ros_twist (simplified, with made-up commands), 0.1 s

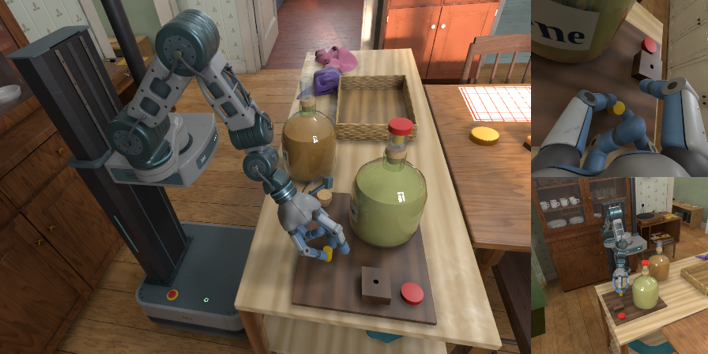R 562 -247 50, 58 -28 -76, -44 -90 0, 18, tips 0 -20 159, 56 0 158, 0 17 157, 24 0 98. Base. Camera 590 -712 705, -23 71 -66, 97 21 -12

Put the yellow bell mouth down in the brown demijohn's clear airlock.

twist: {linear: {x: 0.000, y: 0.001, z: 0.046}, angular: {x: 0.01, y: 0.04, z: 0.04}}
gripper: {position: 0.003}
thumb: {thumb_x: 0.000, thumb_y: 0.000, thumb_z: 0.000}
index: {index_x: 0.000, index_y: 0.000, index_z: 0.000}
middle: {middle_x: 0.000, middle_y: 0.000, middle_z: 0.000}
ring: {ring_x: 0.000, ring_y: 0.000, ring_z: 0.000}
cmd_vel: {linear: {x: 0.000, y: 0.000}, angular: {z: 0.00}}
